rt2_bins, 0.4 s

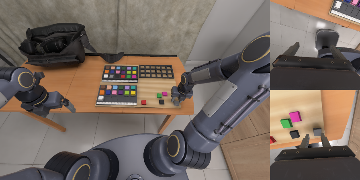R 347 -339 57, 0 0 -100, -28 -96 -1, 40. L 288 277 252, 0 0 -100, 0 -100 0, 110. Base. Camera 41 -13 717, 55 -9 -83, -17 -99 0

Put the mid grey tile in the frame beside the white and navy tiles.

0 127 122 125 128 128 128 163 128 128 128 128 128 128 0 128 128 128
